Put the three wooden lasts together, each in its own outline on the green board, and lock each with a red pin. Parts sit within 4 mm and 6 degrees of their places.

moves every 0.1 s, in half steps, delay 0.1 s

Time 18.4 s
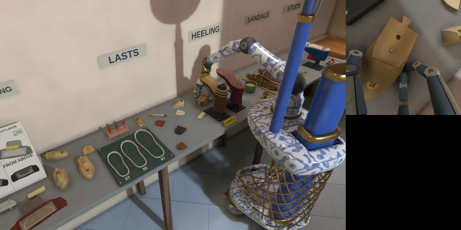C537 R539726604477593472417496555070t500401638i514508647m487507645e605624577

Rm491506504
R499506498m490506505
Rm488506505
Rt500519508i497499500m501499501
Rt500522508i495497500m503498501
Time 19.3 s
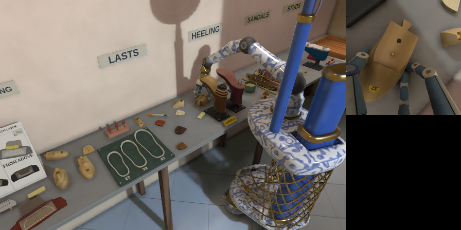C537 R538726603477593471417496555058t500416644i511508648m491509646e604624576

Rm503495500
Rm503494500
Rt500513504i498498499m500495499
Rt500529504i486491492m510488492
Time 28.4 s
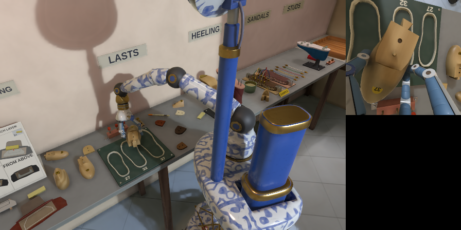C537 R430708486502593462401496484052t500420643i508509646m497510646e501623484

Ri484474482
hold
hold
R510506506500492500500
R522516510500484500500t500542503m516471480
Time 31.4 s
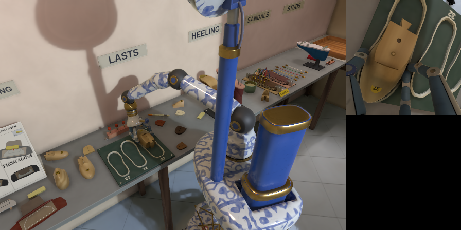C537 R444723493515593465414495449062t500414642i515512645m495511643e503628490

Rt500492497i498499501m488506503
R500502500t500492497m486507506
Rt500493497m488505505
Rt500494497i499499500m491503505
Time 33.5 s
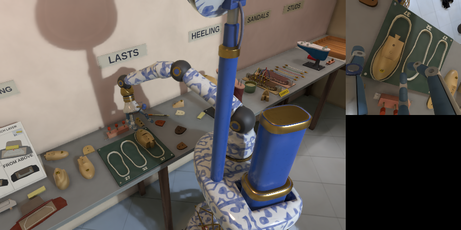C537 R443699492515593465414495449070t500406641i515509647m485508647e506616487

B498505500
B496510500
B495514500
B493517501
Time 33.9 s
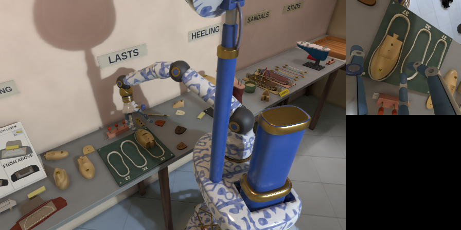C537 R441699491515593465414495449071t500404640i515509647m485508647e504617486

B492520501
B491524500
B489527500
B488530501
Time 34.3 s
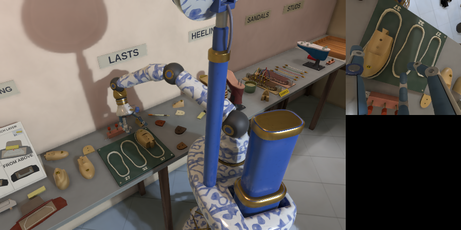C537 R434699485515593465414495449071t500404640i515509647m485508647e497617480

B487532501
B486535501
B486537501
B485538501
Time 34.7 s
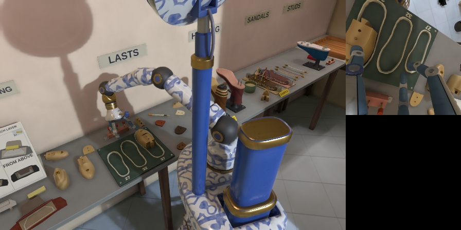C537 R421699476515593465414495449071t500404640i515509647m485508647e484617471

B485539500
B484540500
B484540501
B484540501
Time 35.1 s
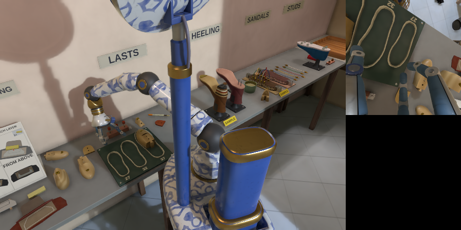C537 R406699465515593466414495449071t500404640i515509647m485508647e469617460

B484540501
B485539501
B485538501
B486536501
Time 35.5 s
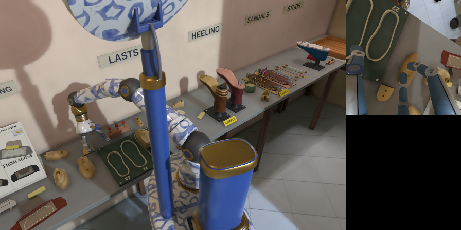C537 R391699453515593466414495448071t500404640i515509647m485508647e454617448

B486534501
B487532501
B488530500
B490527500
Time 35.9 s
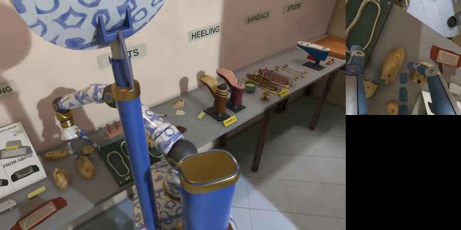C537 R378699443515593466415495448071t500404640i515509647m485508647e441617438

B491524500
B492520501
B493516501
B495513500
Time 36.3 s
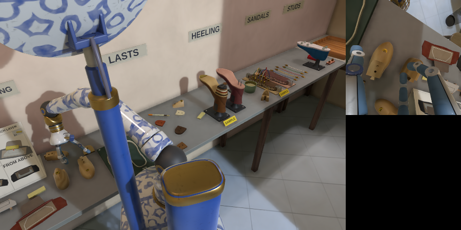C537 R369699436516593466415495448071t500404640i515509647m485508647e432617431

B497509500
B498505500
hold
hold
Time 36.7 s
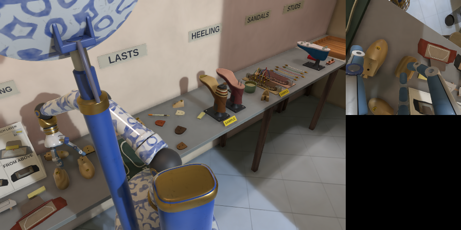C537 R365699433516593466415495448071t500404640i515509647m485508647e428617428

hold
R504512507503500501500
R507528517506500503500
R512540525512500505500
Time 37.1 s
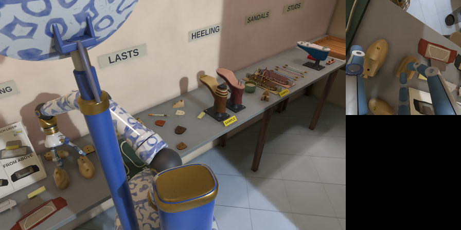C537 R365700434515593466415495448071t500404640i515509647m485508647e428617429

R514548529516502504500
R513548527516502504500
R512544525515500505500
R510534522510500506500
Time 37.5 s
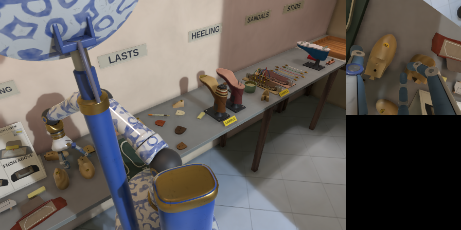C537 R368710439512596476414498448071t500404640i515509647m485508647e429616430

R507524517506502503500
hold
R501504502
hold
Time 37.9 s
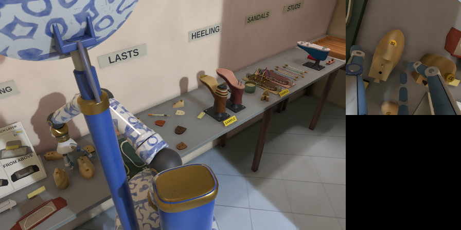C537 R369716443510598481414499449071t500404640i515509647m485508647e430616430

hold
R507504500500498500500
R514514504
R511524503501498502500
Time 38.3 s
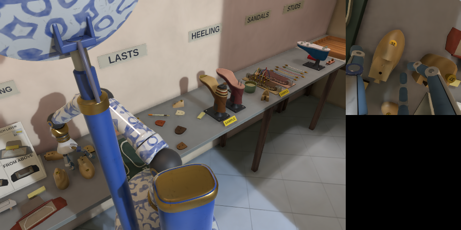C537 R370717443510598481414499448071t500404640i515509647m485508647e430616431

R505532501
R500530500
R500526500
R500520500
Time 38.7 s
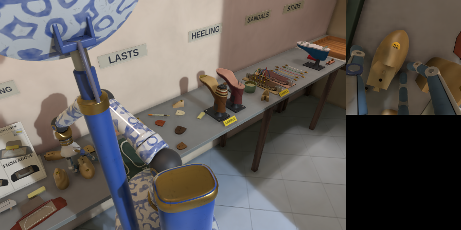C537 R371723444509598481415498448071t500404640i515509647m485508647e430618432

R500512500
R500506500500498500500
hold
Rm498501500
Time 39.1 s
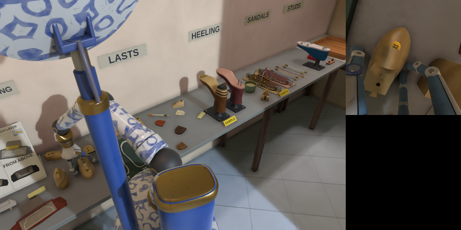C537 R371726444509598482415498447071t500404640i515509647m486508646e429620432

hold
Rt500517506i497498499m502499500
Rt500519507i495497500m503498501
Rt500516505
Rt500511501i496497500m503498501
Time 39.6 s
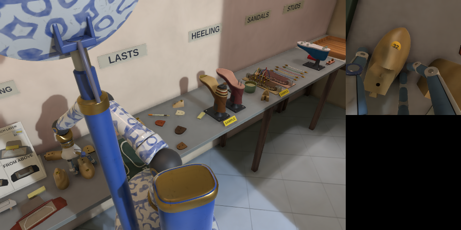C537 R371726444509598482415498447059t500417646i513508647m487508646e429620432

Rt500509500i495497500m504498500
Ri495497500m504497500
Rt500515500i494496496m505497497
Rt500526501i484489487m516490489
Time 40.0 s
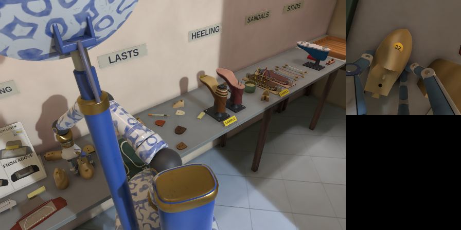C537 R371726444509598482415498447048t500426646i509506648m491506647e429620432

Rt500537500i475483478m525484479
Rt500539499i473479475m526480476
Ri475478475
R500498500t500537499i474480476m525479476
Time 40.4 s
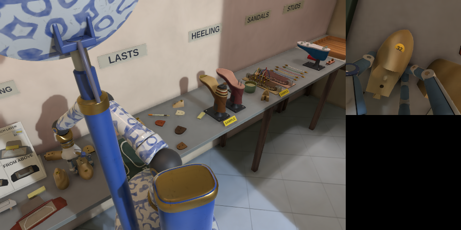C537 R371726444510598482415498447043t500430645i505508646m494508646e429620432

R500492500m526481476
R500484500
R500480500
R500478500i475479476
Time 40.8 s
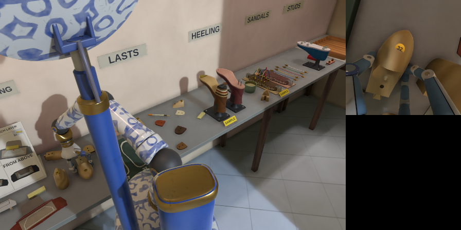C537 R371724444510598481415498447043t500431645i505509645m494508646e429619432

R500484500
hold
hold
R503480501502504499500
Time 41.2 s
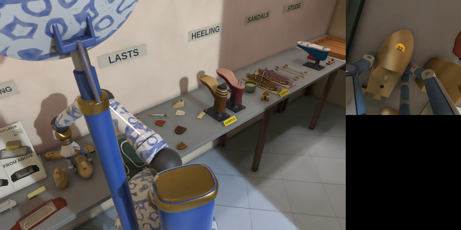C537 R371722444509598482415498447043t500431645i505509645m494508646e430618432

R506464503503510498500
R522462510505524497500
R539472519507538496500
R552480526510550494500
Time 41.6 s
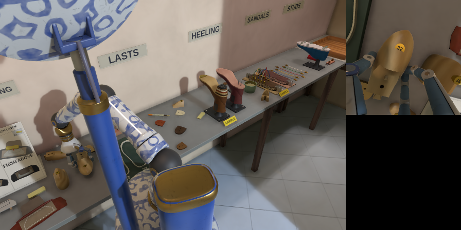C537 R374716445509598483409501459043t500431645i505509645m494508646e432613430

R554488526513558495500
R554494526513562495500
R553496527511564496500
R550498527511566496500
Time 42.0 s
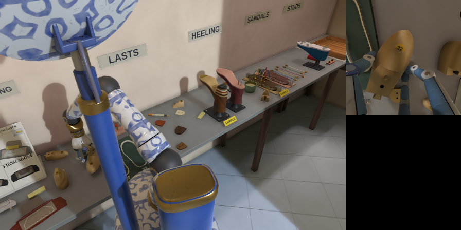C537 R386714451506599489400506502043t500431645i505509645m494508646e438603428

R548500523511568498500
R547502521511566498500
R547500521511566498500
R544500521510566501500
